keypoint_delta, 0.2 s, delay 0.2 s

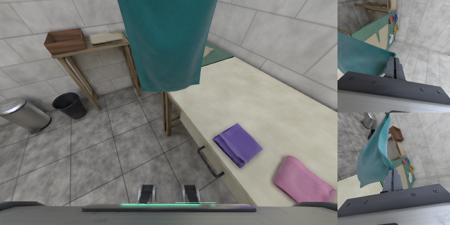R 126 -57 399, -65 47 60, -10 -83 55, 3. L -119 -54 395, 0 37 93, 1 -93 37, 3. Base. Head 0 52. Camera 1238, 0 79 62, 100 0 0

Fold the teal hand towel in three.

R500500500500496502501504497 L501500500499504498499496502 B472497600
